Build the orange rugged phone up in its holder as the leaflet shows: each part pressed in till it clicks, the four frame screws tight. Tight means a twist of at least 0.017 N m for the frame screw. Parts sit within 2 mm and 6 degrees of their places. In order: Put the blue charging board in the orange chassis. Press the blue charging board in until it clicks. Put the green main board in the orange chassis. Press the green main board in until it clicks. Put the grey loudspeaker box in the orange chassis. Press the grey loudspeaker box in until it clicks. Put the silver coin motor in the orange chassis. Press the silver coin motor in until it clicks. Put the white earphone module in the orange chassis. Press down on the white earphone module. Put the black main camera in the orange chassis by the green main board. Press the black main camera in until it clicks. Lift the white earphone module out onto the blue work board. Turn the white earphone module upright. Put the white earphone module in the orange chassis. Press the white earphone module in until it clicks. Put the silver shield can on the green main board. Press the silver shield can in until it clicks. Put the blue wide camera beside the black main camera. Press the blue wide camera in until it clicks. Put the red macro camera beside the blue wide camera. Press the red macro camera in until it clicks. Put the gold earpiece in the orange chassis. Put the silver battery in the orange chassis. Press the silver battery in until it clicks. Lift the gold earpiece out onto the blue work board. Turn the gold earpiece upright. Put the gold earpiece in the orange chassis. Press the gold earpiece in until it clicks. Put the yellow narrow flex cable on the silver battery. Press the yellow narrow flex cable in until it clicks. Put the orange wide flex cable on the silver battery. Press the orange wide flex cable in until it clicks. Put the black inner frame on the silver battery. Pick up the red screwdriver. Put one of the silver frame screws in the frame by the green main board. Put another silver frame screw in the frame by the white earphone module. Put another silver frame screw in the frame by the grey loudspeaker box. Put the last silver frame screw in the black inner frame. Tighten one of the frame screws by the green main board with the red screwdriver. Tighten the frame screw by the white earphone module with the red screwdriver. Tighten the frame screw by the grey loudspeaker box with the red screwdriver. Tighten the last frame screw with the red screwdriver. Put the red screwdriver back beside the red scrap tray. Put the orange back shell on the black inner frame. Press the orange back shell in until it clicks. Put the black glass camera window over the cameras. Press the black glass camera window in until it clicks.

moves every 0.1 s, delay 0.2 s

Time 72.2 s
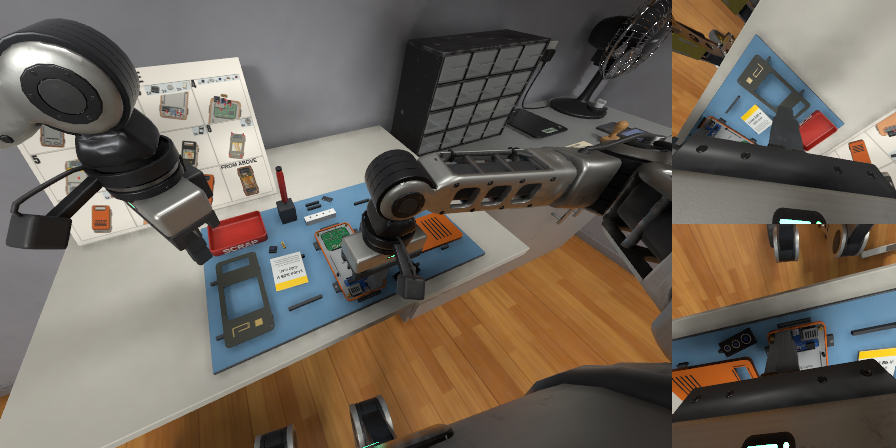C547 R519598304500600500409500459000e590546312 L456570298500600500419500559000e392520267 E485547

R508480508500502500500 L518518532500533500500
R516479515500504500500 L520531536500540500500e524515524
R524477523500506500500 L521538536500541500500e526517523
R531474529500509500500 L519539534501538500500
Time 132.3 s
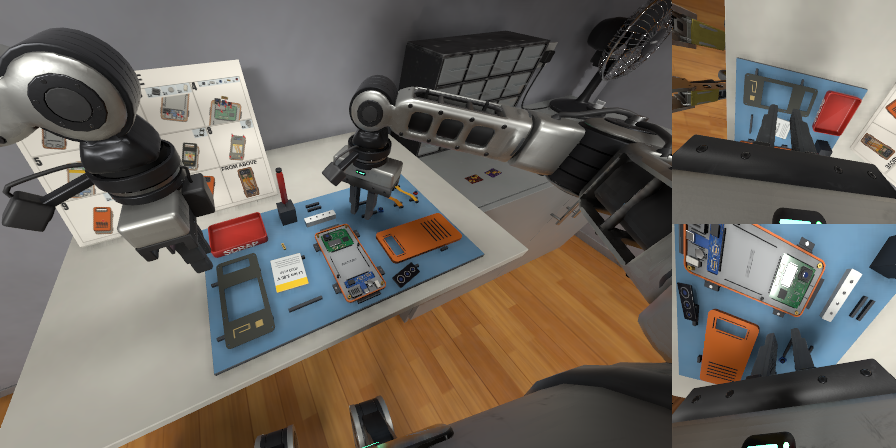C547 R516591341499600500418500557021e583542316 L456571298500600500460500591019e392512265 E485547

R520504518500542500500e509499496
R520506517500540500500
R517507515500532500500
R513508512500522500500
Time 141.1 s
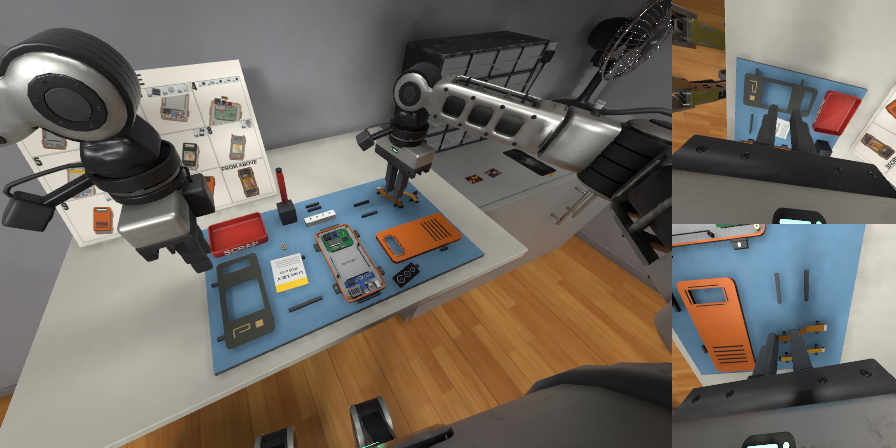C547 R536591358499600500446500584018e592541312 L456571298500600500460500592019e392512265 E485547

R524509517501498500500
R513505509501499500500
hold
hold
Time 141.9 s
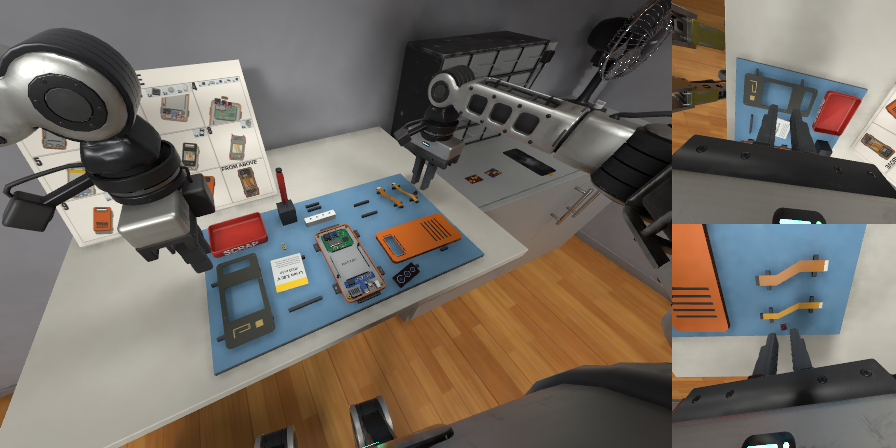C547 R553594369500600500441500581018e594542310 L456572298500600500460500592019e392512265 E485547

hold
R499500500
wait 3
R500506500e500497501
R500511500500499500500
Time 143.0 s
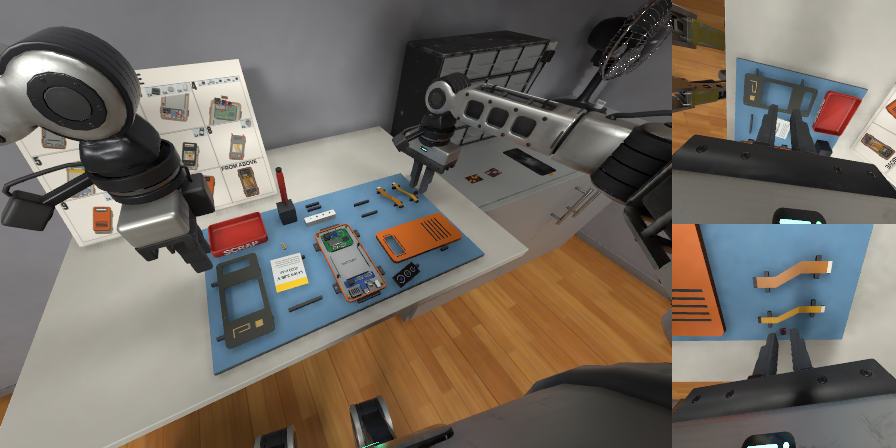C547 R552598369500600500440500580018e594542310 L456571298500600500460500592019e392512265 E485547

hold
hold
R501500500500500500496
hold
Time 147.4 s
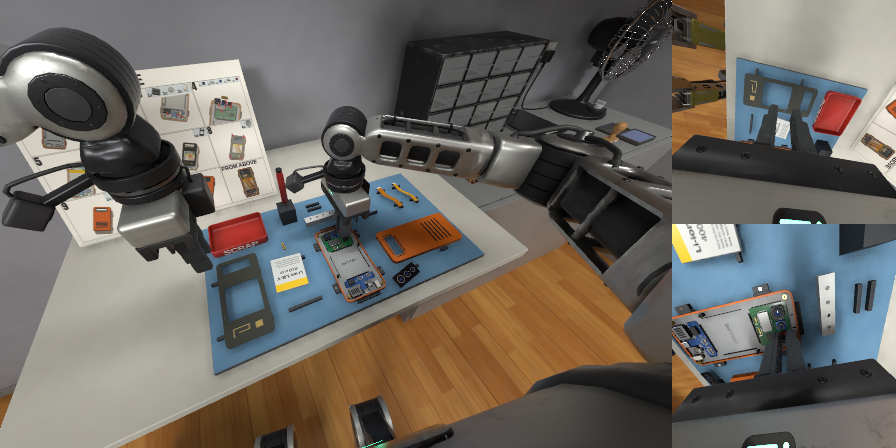C547 R505599335500600500459500591008e575548318 L456571298500600500460500591019e392512265 E485547

hold
R500499500
R500491500
R500484500500500500486
R500488500
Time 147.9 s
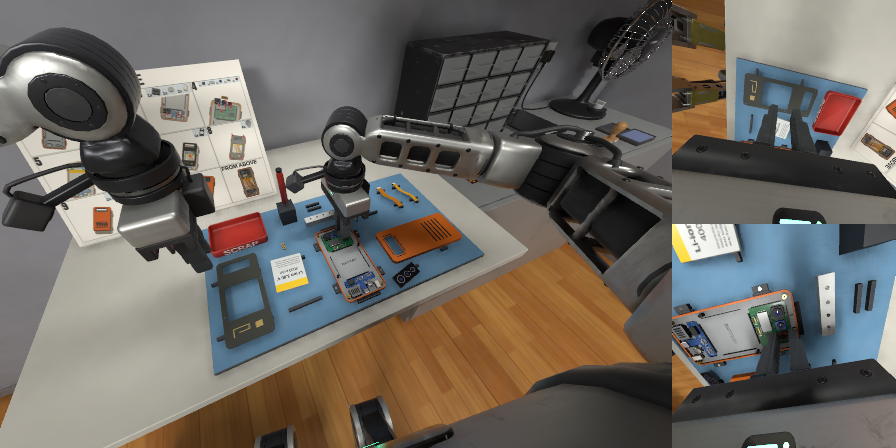C547 R505599335500600500459500591014e575548318 L456571298500600500460500592019e392512265 E485547

R500496500
hold
R500501500
R500506500
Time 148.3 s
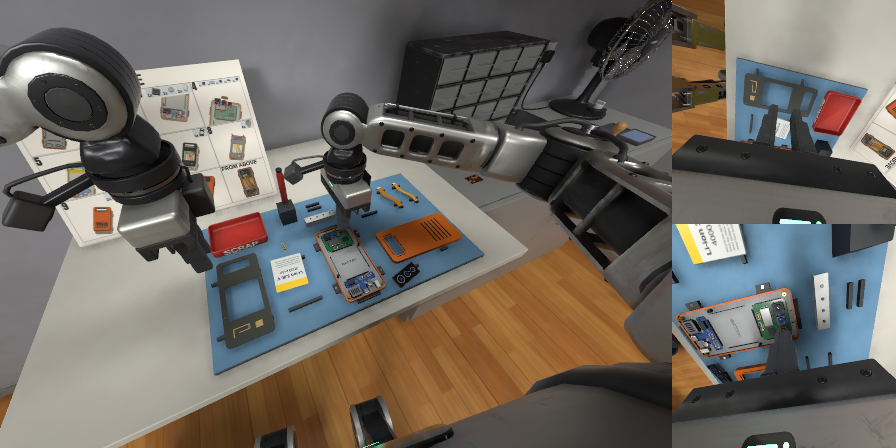C547 R505594335500600500459500591000e575546318 L456571298500600500460500592019e392512265 E485547

R500511500
R500511500
R500509500
R500511500
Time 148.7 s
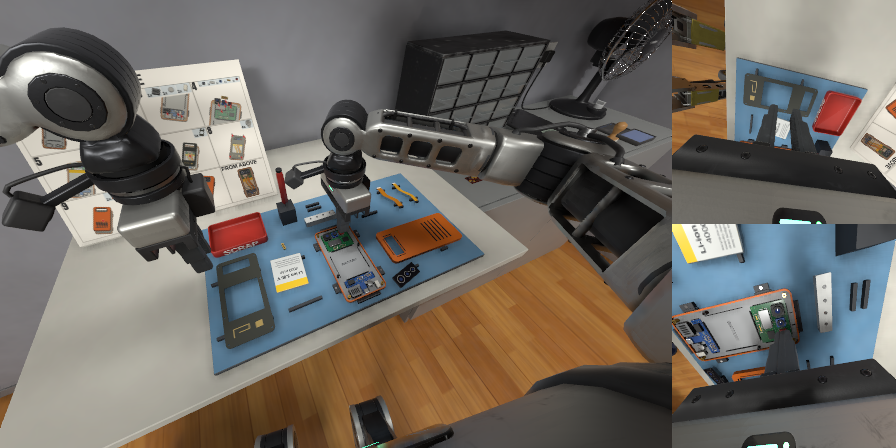C547 R505597335500600500459500591000e575547318 L456571298500600500460500592019e392512265 E485547

R500514500
R500514500
R500513499
R501508499
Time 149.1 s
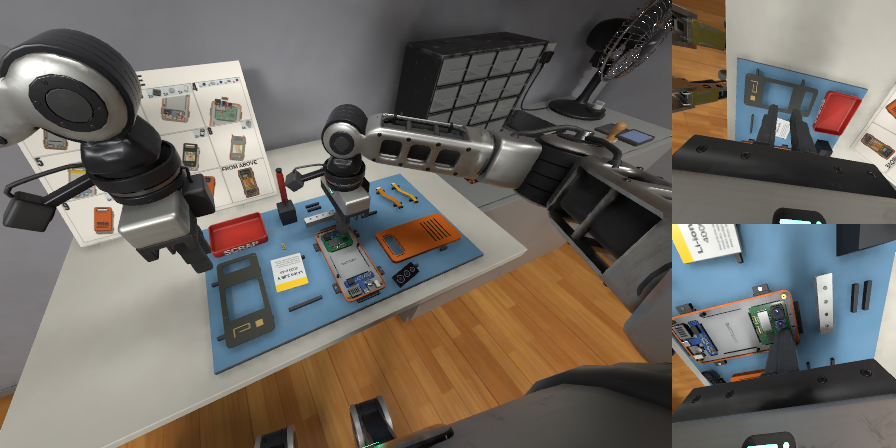C547 R505598336500600501459499591000e575548318 L456572299500600500460500592019e392513266 E485547

R501504499
R500503500
R500503500
hold
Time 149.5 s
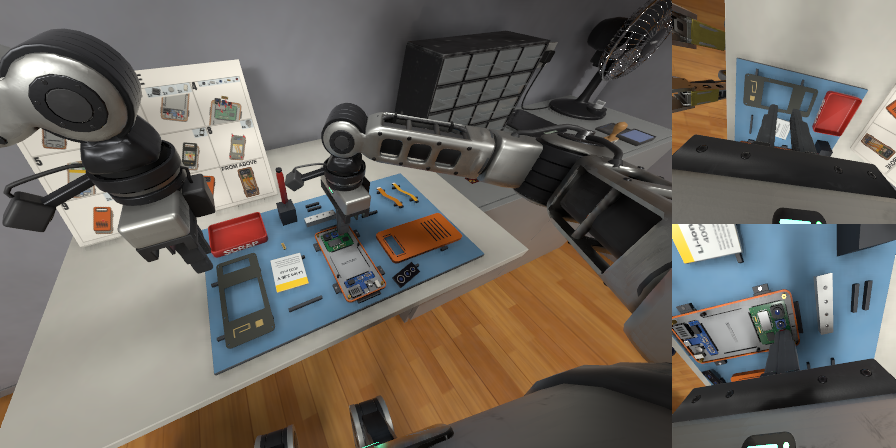C547 R505598335500600500459500591000e575548318 L456572298500600500460500592019e392512265 E485547

hold
R500494500
R499486498500500500525
R492482490
R483484480500499500500e487492505
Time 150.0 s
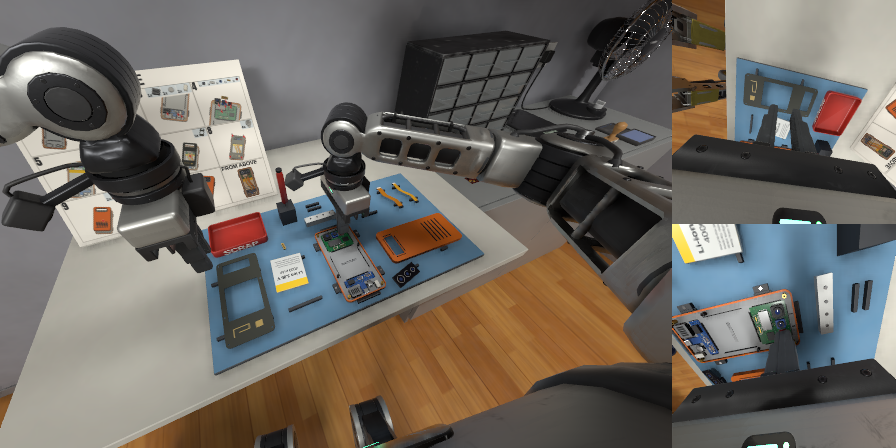C547 R505597335500600500459500591000e575547318 L456571298500600500460500592019e392512265 E485547

R470490474500497500500
R458496473500495500500
R451502485500495500500
R450506499500496500500
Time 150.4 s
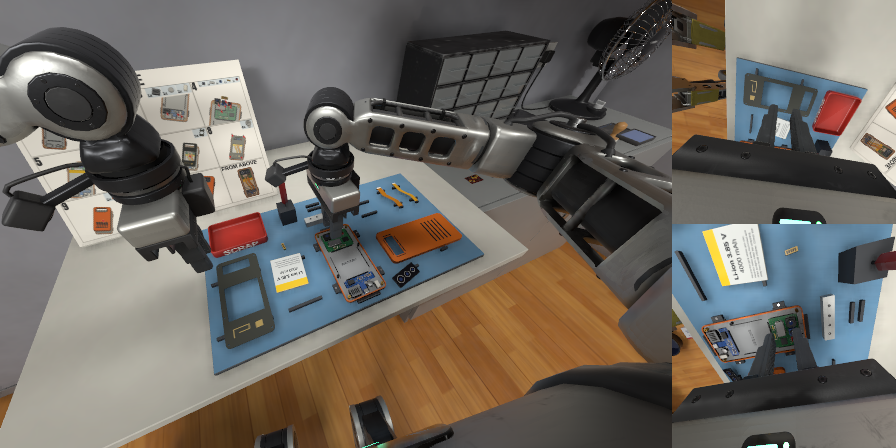C547 R497591328500600500457500590025e569545320 L456571298500600500460500592019e392512265 E485547

R459510505500497500500
R472511506
R486507504500499501500
hold
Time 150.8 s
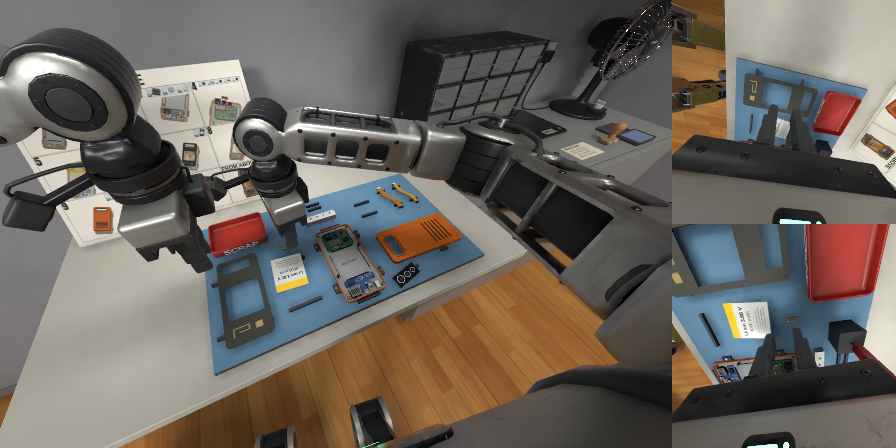C547 R477593324501600500451500587025e549546321 L456572298500600500460500591019e392512265 E485547

R500500501
hold
R500501501
R500506501
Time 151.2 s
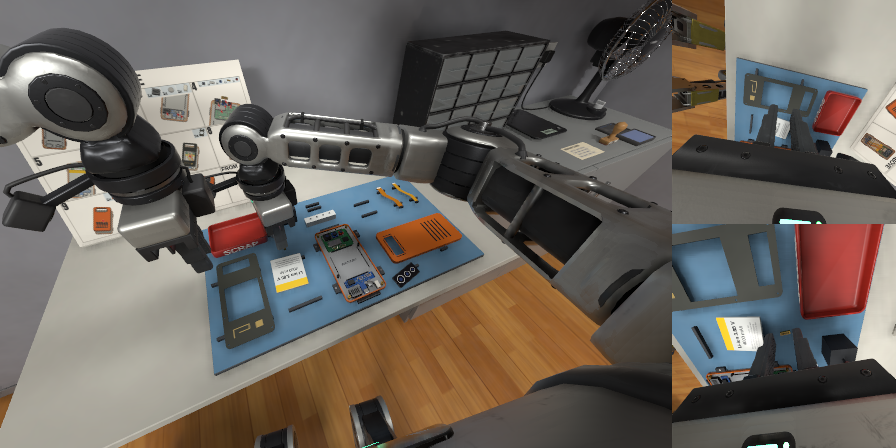C547 R474595326500600500450500587025e545546320 L456572298500600500460500592019e392512265 E485547

R500511500
R500512500
R500511500
R501508500
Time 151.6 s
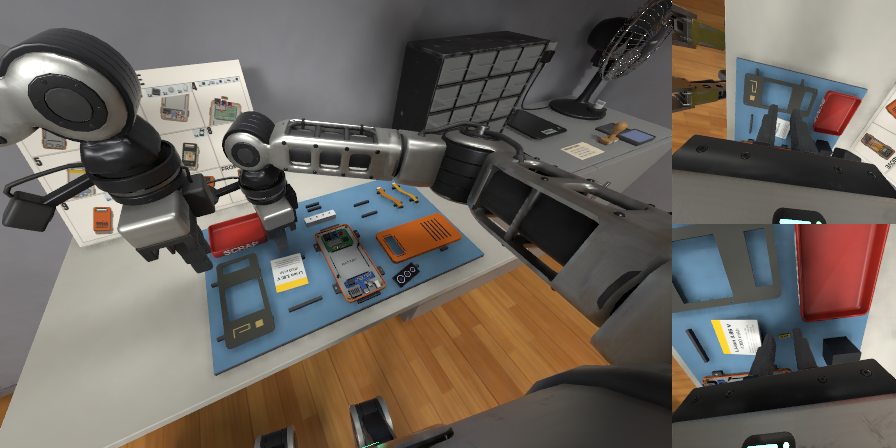C547 R474598326500600500451500587025e545548320 L456572298500600500460500592019e392512265 E485547

R500505500
R500502500
hold
R500500500500500500496
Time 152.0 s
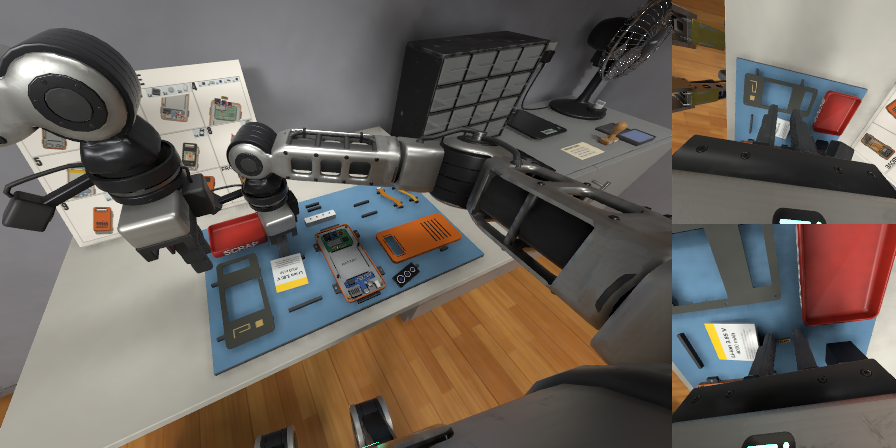C547 R474601326500600500450500587025e546549319 L456572298500600500460500591019e392512265 E485547

hold
R500500500500500500495
hold
R500500500500500500496
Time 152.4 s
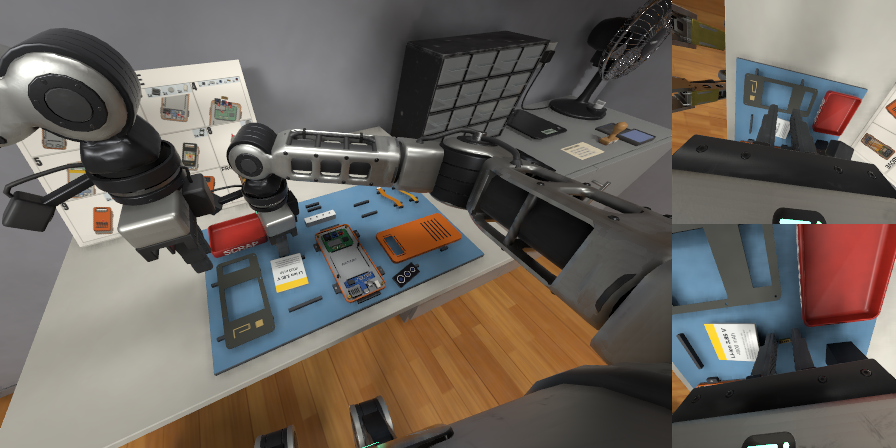C547 R474601326500600500450500587016e546549319 L456572298500600500460500591019e392512265 E485547

hold
R500500500500500500495
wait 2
R500492500
R501484500500502500500
R509483498500510500500
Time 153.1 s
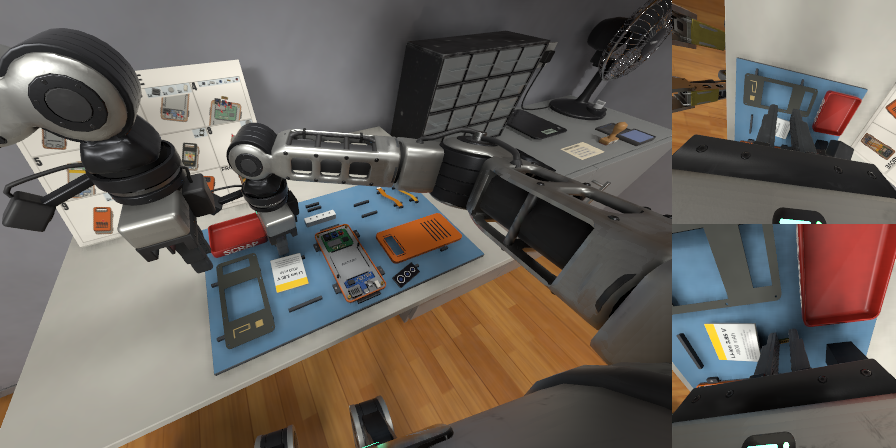C547 R474601326500600500450500587015e546549319 L456572298500600500460500592019e392512265 E485547

R518486496500520500500e517494503
R524489496500532500500e523498502
R527492497499540500500e525500501
R526496500499543500500e524503499
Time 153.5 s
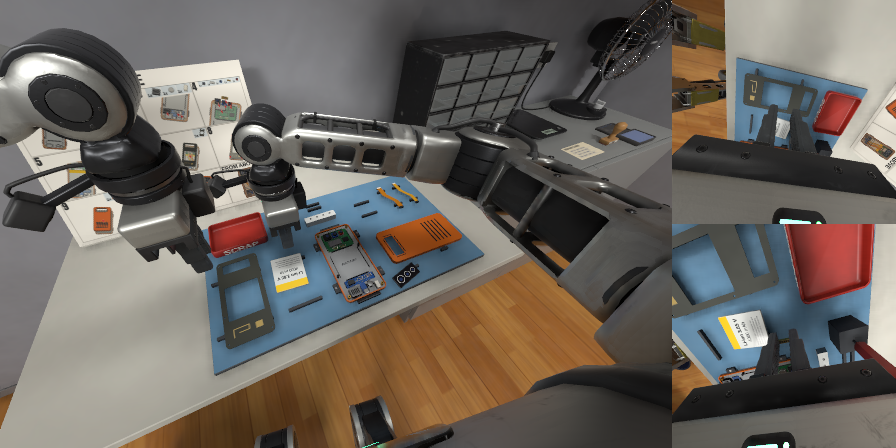C547 R479593325500600501471499596015e549547320 L456572298500600500460500592019e392512265 E485547

R524497505499544499500
R521500510500545499500
R519501515500544500500
R517503520500543500500
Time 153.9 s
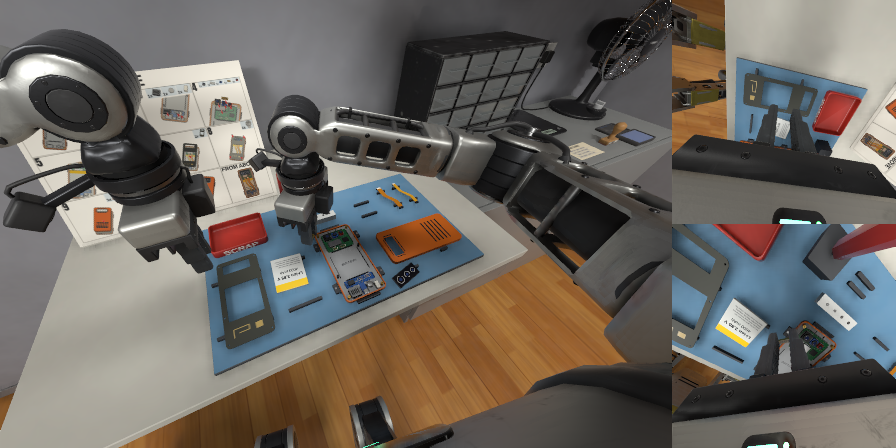C547 R490592326500600500535500594015e560548320 L456572298500600500460500591019e392512265 E485547

R515504523500541500500
R512507521500533500500
R509509518500523500500
R505506511501512500500
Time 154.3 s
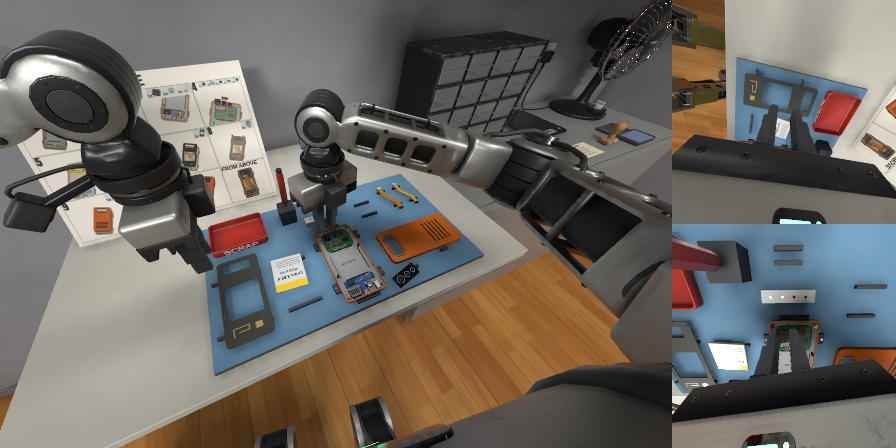C547 R497593335500600500584500555015e566550319 L456572298500600500460500591019e392513265 E485547

hold
hold
hold
R500506499
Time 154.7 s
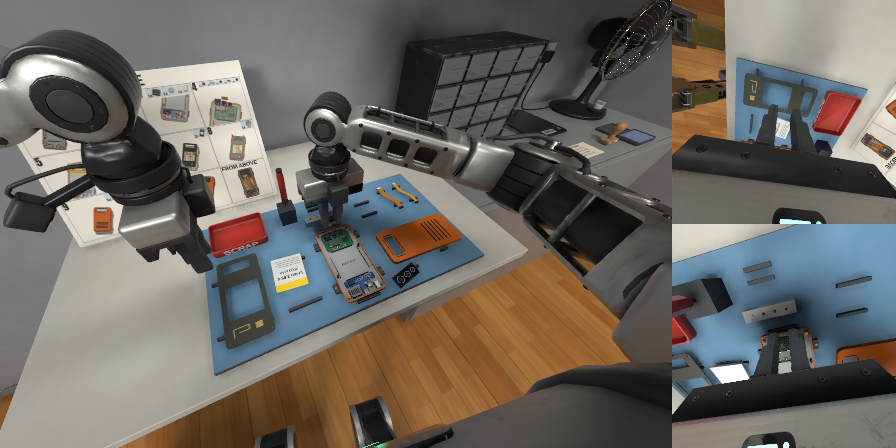C547 R499595338500600500591500541015e567551318 L456572298500600500460500592019e392513265 E485547

R500511499
R500510500
R500506500
R499503500
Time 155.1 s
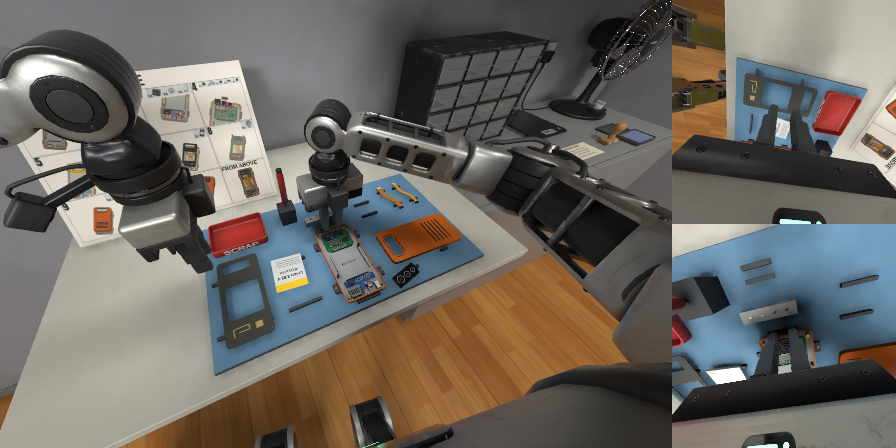C547 R499598338500600500591500541015e568553318 L456572298500600500460500592019e392512265 E485547

R500502500500500500510
R500501500499500500506
hold
R500500500500500500500
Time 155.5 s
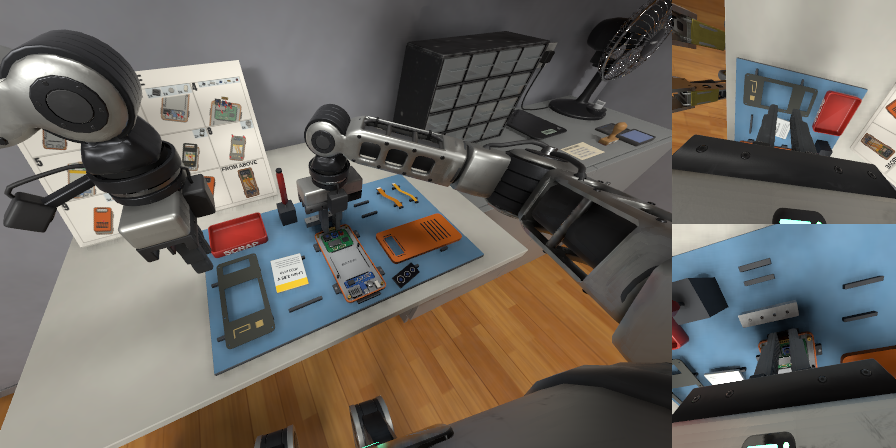C547 R499599338500600500591500541025e568553318 L456572298500600500460500592019e392513265 E485547

R500499500
R500495500
R500490500500500500479
R500492500
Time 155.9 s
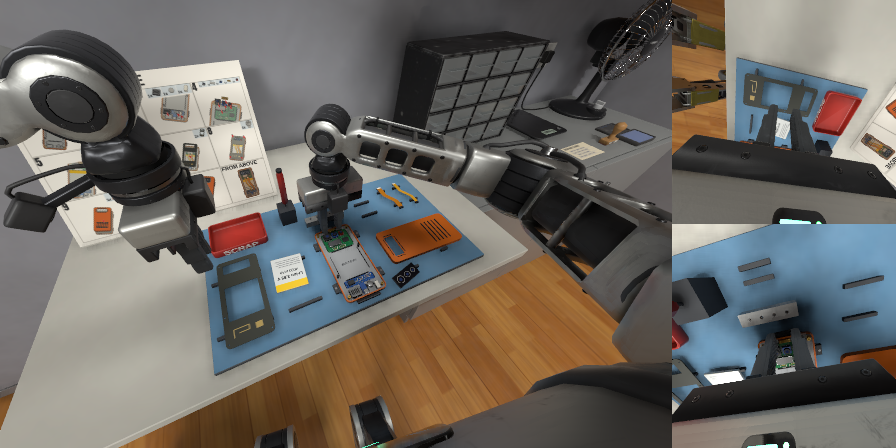C547 R499599338500600500591500541021e567553318 L456572298500600500460500592019e392512265 E485547

hold
R501502499
R503505499
R503506500
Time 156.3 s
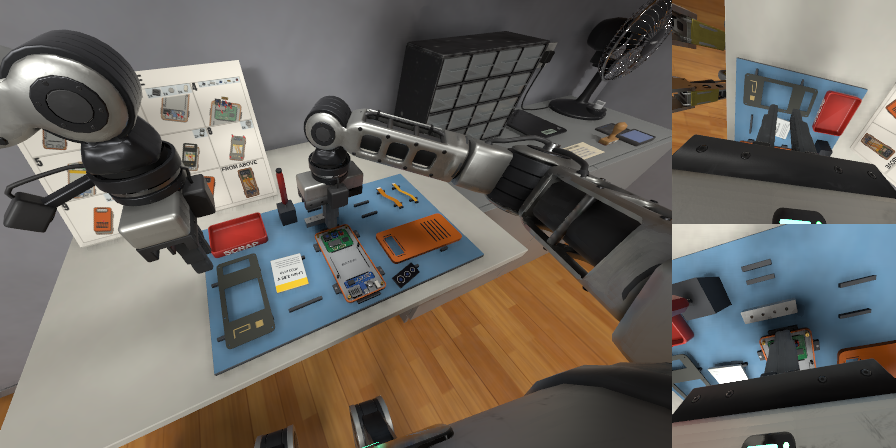C547 R499597338500600500591500541000e567552318 L456572298500600500460500592019e392513265 E485547

R501505500
R500506500e501500500
R500508500e501500500
R500510500
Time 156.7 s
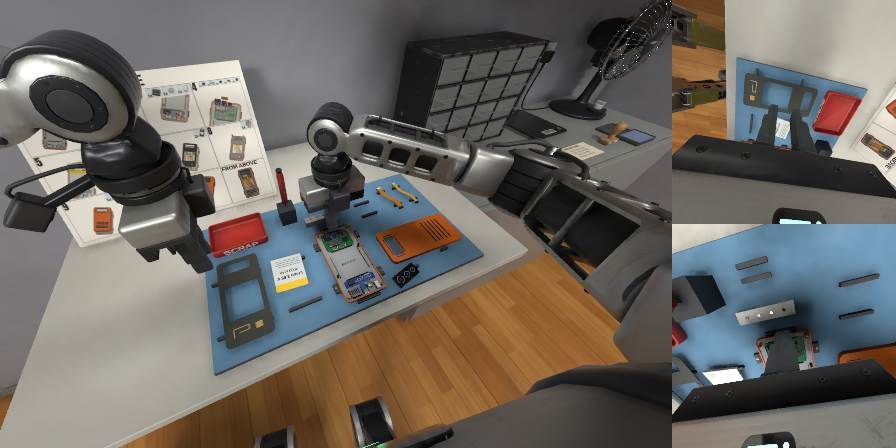C547 R500599338500600500591500541000e568553318 L456572298500600500460500592019e392512265 E485547

R500514500
R500515500
R501514500
R501509500
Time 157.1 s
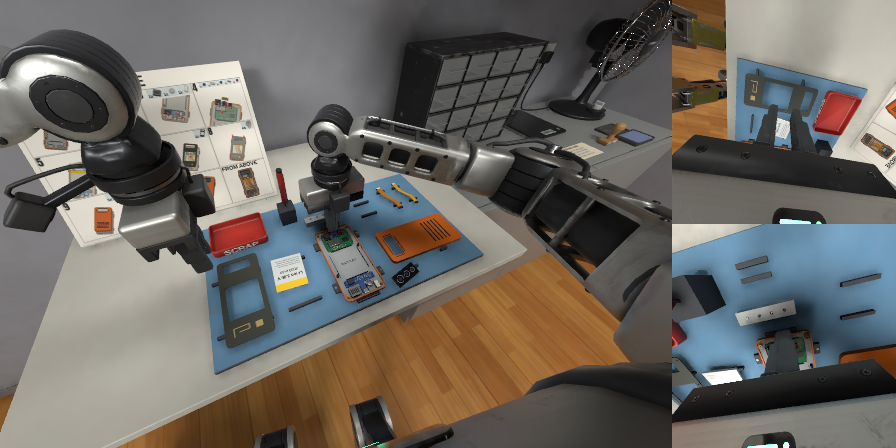C547 R499599338500600501591500541000e568553318 L456572299500600500460500591019e392513266 E485547

R501504500
hold
R500503500
hold
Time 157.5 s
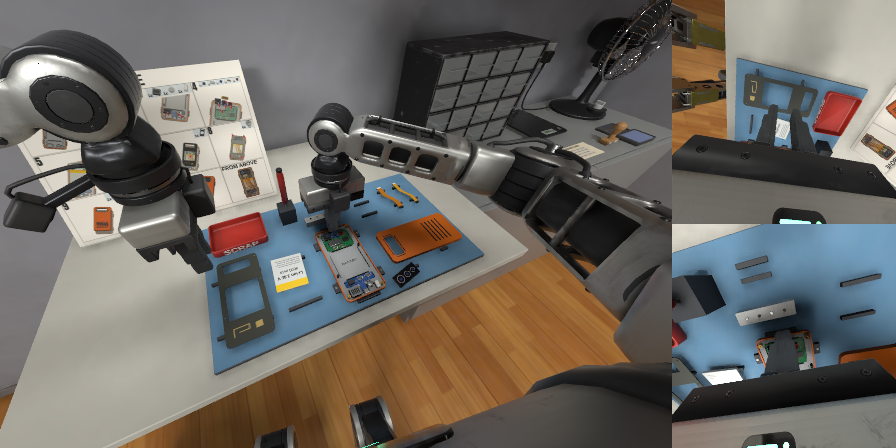C547 R500599338500600500591500541000e569553318 L456572298500600500460500592019e392512265 E485547

hold
R500495500 L506499503501490500500
R502486500 L513500507502480500540
R512479501 L518505509502471501540e516493515
R524478501 L520512509503464501539e519494517
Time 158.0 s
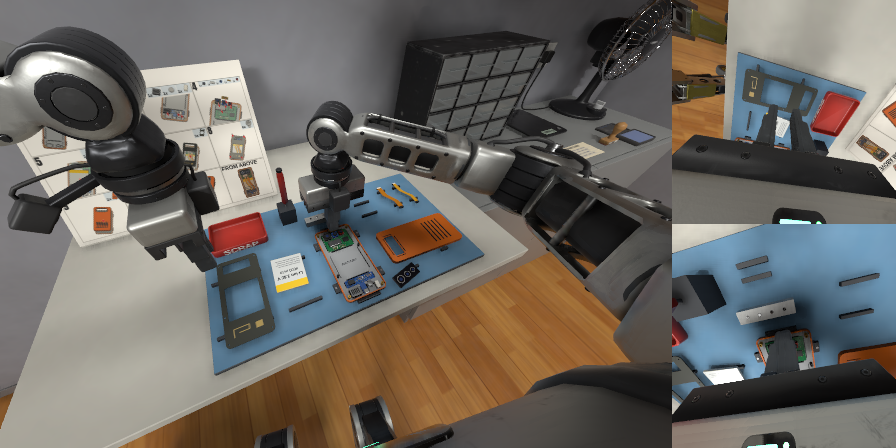C547 R500597338500600500591500541000e569552318 L458571299500600501450499587019e393512266 E485547

R537476502 L521517510504461500500e519498517
R546475503e541480491 L521519510504461499500e520501517
R550474503e544475487 L521521509504461498500e521503517
R551475503e542480483 L521522509504461498500
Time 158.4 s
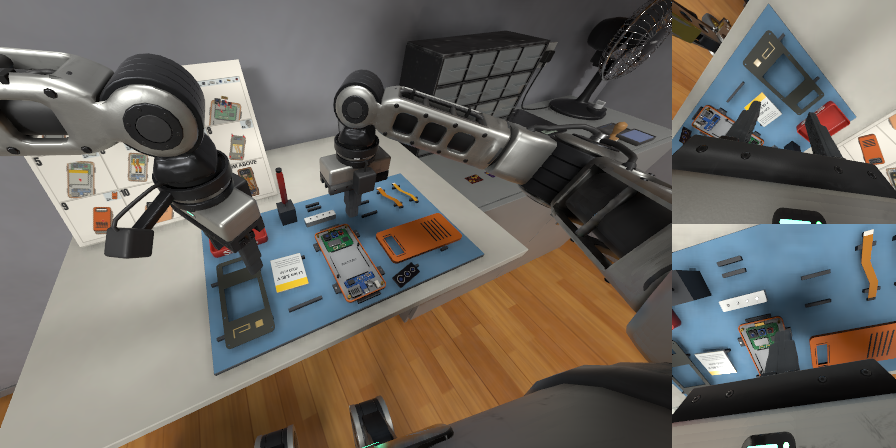C547 R512587338500600500591500541000e577548317 L467577303497600505413495549063e401510273 E485547

R552477502e540485479 L520523510504461498500
R553479503 L520525510504463498500
R553482503 L517523508504471498500
R550485503 L512519505503481498500
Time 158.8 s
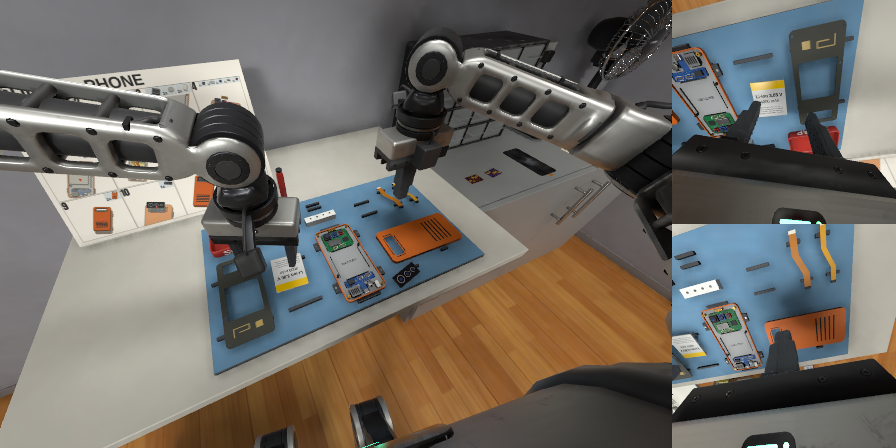C547 R535576340500600500591500541000e596539310 L476587308496600509400496492063e411512281 E485547

R541491502 L507511503502490499500
R530498501
R516501501
hold
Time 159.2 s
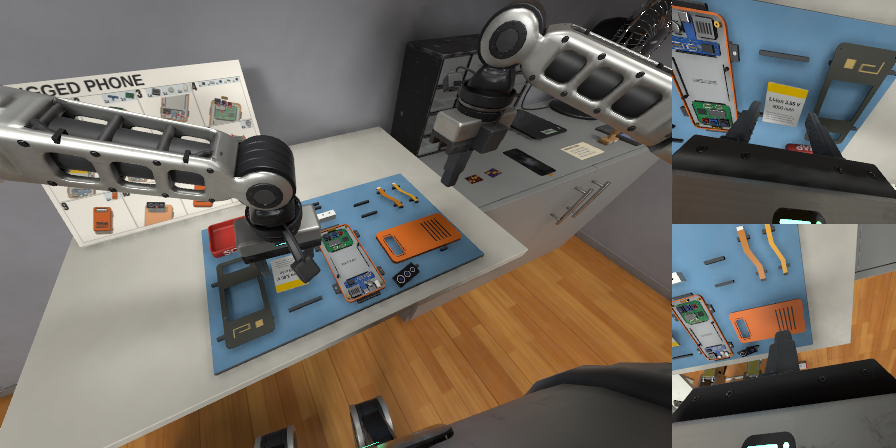C547 R555571341500600500591500541000e609536299 L480594310495599511405498467063e417516286 E485547

hold
hold
L500505501
L499510501
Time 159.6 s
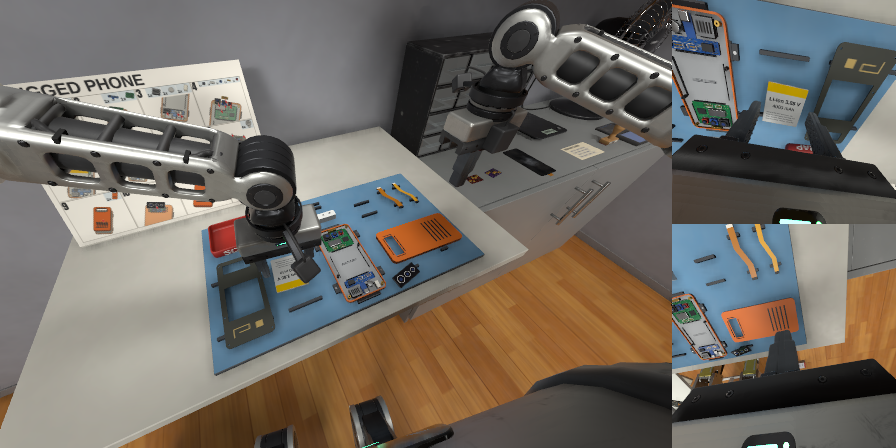C547 R557571341500600500591500541000e611535297 L480594310495599511405499468063e417516285 E485547

L499512501
L499511501
L500509501
L500505501
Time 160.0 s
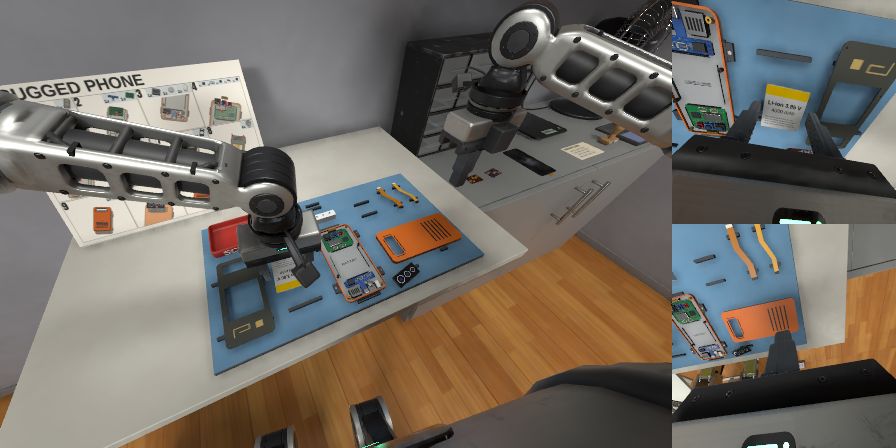C547 R557571341500600500591500541000e611535297 L480598310495599511405499468063e417518286 E485547

hold
hold
L500500500500499500489
hold
hold
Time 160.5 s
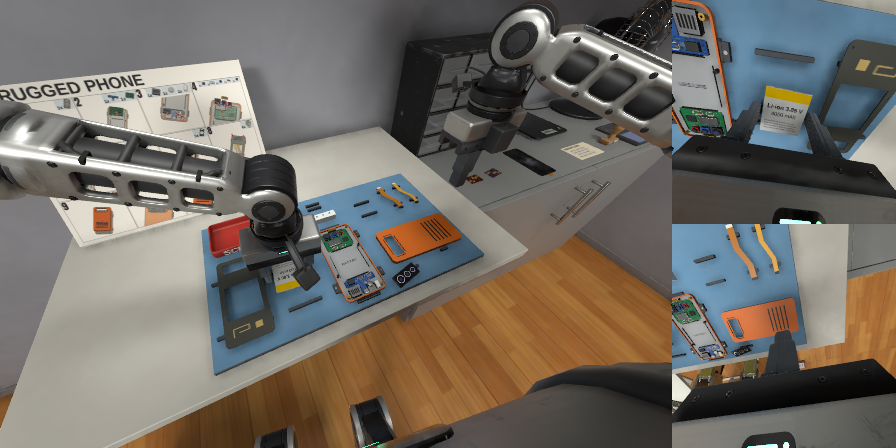C547 R557571341500600500591500541000e611535297 L480600311495599511405499468063e418520286 E485547

hold
hold
L500500500500500500492
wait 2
L500492499
L501485498500502500500
L505485500499511501500
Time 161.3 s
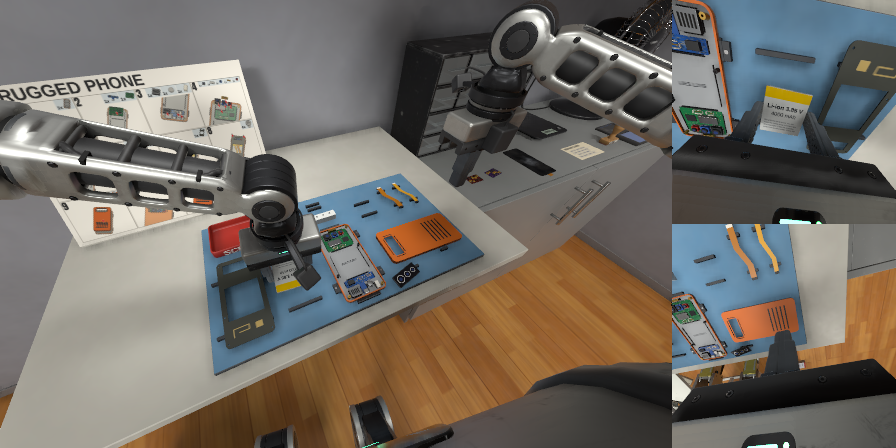C547 R557571341500600500591500541000e611535297 L480600311495599511406499467057e418520286 E485547

L509488502498522502500
L513491503497533503500e510493503
L514494503497540503500
L514496504497543504500
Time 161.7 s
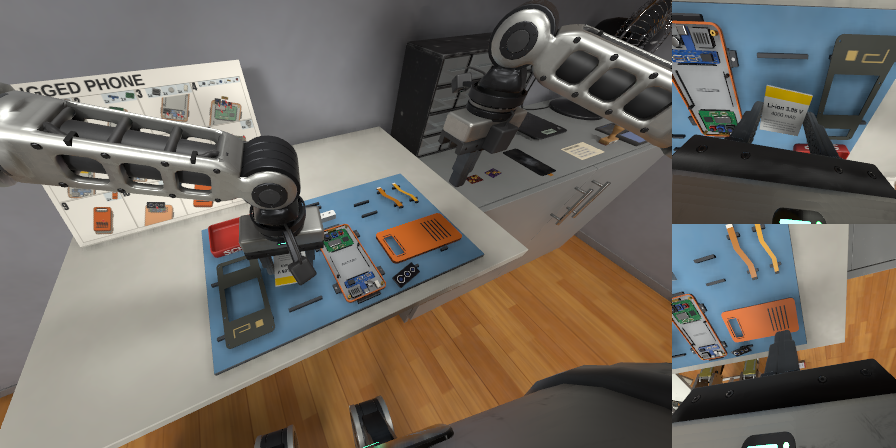C547 R557571341500600500591500541000e611535297 L482594311495599511401497484057e418517286 E485547

R500500500 L513497503497544503500
L513498503497545503500
L513499503497545503500e511502504
L514499503497544503500e512502504
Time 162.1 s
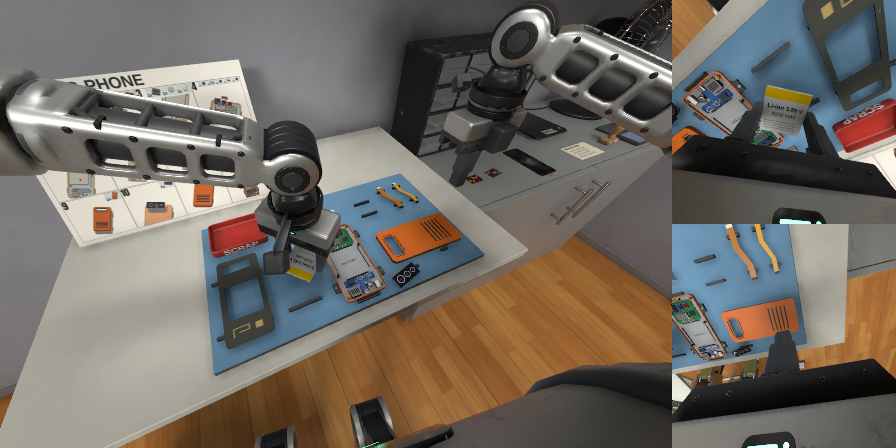C547 R557571341500600500591500541000e611535297 L488591312496600508411493546057e423517288 E485547

L513499504497544502500e512503504
L513500503497544502500e511506504
L513501503498545501500e509505503
L513501503498545501500
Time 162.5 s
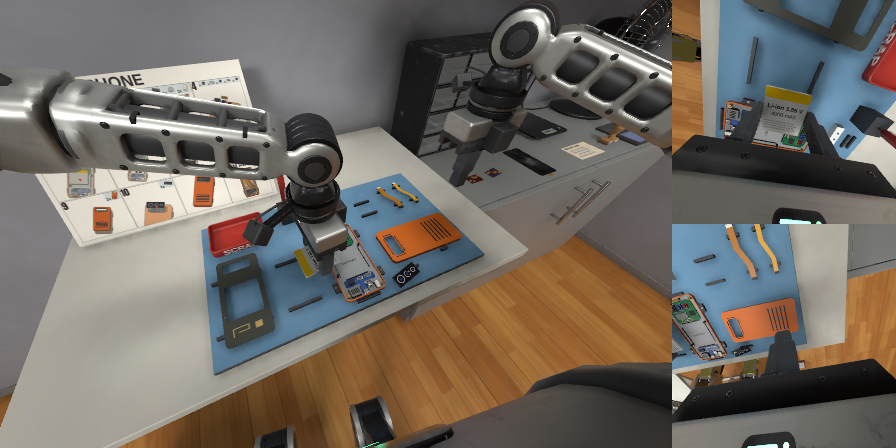C547 R557571341500600500591500541000e611535297 L494591313497600506460494591057e428519290 E485547

L513501503498544501500
L513502503498544501500
L513503503498545501500e513506503
L513503503498544500500e514505503
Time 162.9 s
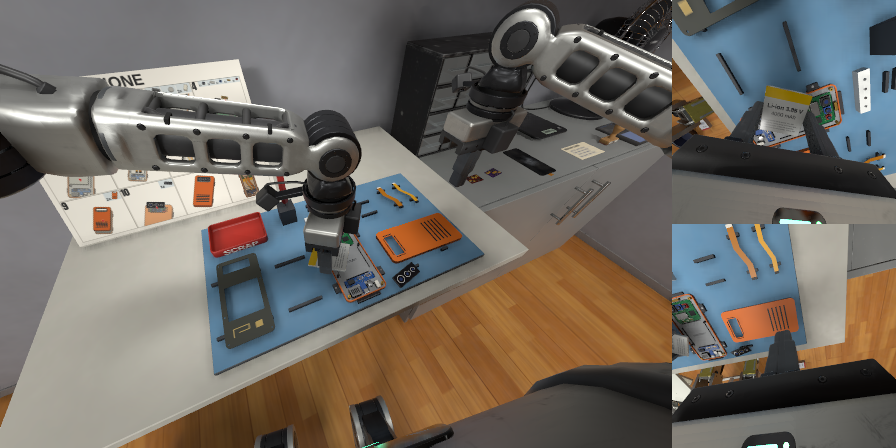C547 R557571341500600500591500541000e611535297 L500591315499600503526497597057e433521292 E485547

L513504503499541499500e511505502
L512506503499533499500
L510508502499524500500
L505505502500513500500
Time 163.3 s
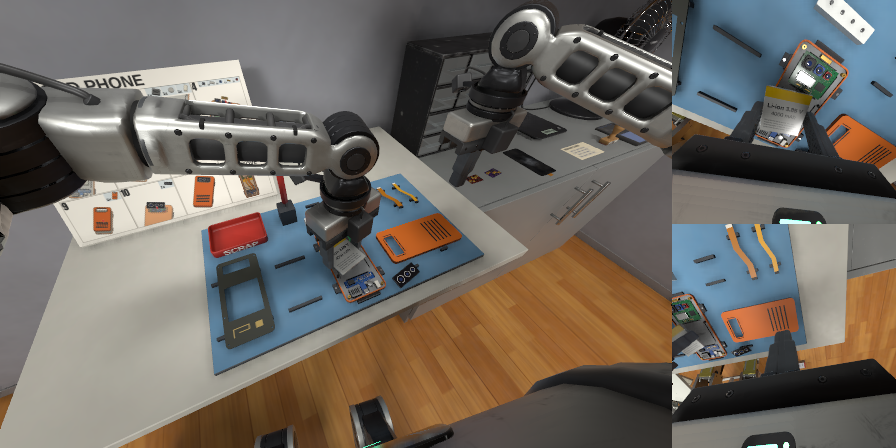C547 R557571341500600500591500541000e611535297 L505593316500600501580500561057e438524293 E485547

L501501501500505500500
hold
hold
L500506500
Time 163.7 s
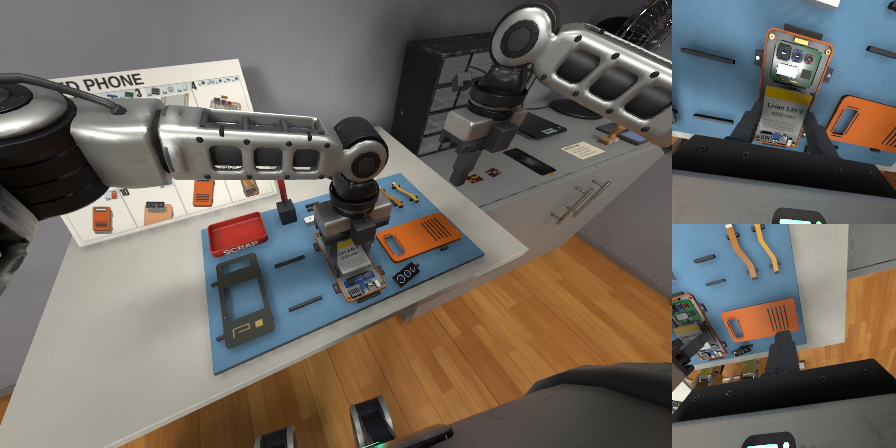C547 R557571341500600500591500541000e611535297 L508595317500600500592500540057e441526293 E485547

L500511500
L500510500
L500506500
hold
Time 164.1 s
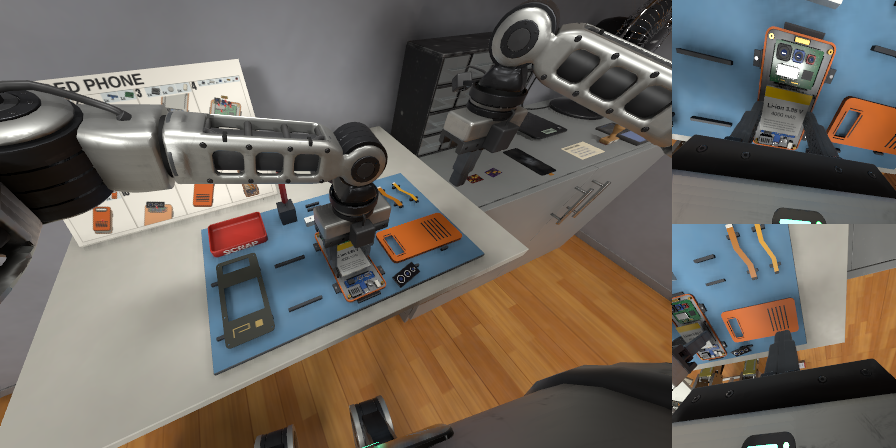C547 R557571341500600500591500541000e611535297 L508597317500600500592500540057e441528293 E485547

L500502500500500500510
L500501500500500500506
hold
hold
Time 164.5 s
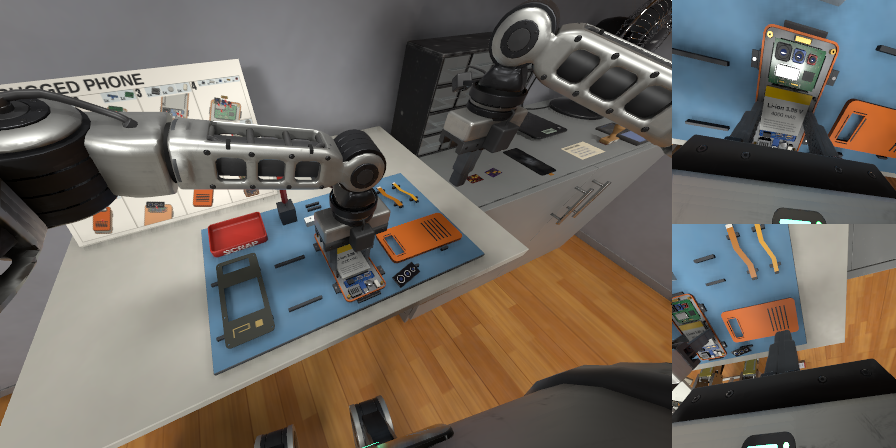C547 R557571341500600500591500541000e611535297 L508599317500600500591500540062e442529293 E485547

L500499499
L500494499
L500490500
L500492501
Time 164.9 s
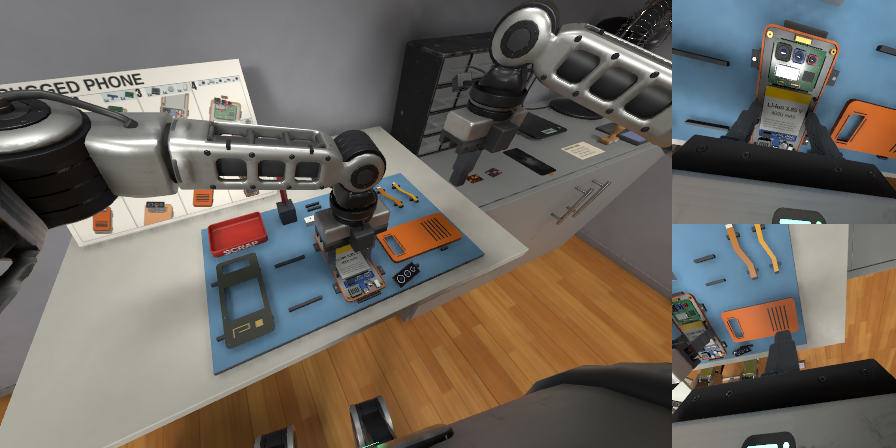C547 R557571341500600500591500541000e611535297 L508599317500600500592500540063e441529293 E485547

hold
hold
L500500500500500500460
L500500500500500500460
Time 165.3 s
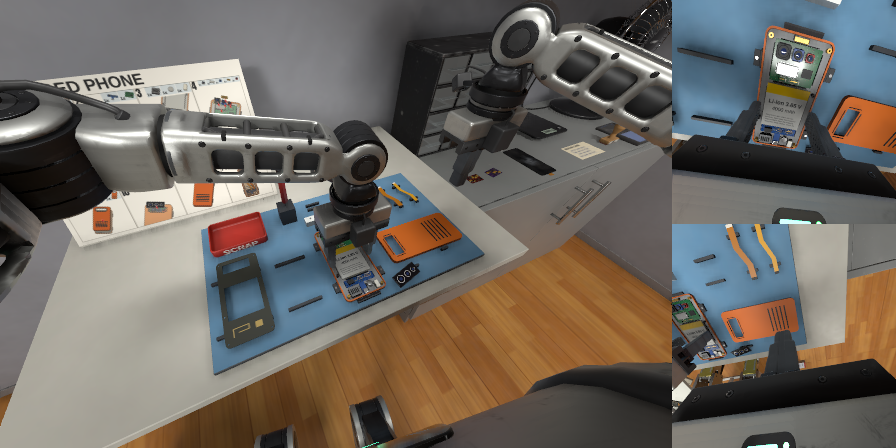C547 R557571341500600500591500541000e611535297 L508596317500600500592500540063e441527293 E485547

L500500500500500500460
L500500500500500500477
hold
hold
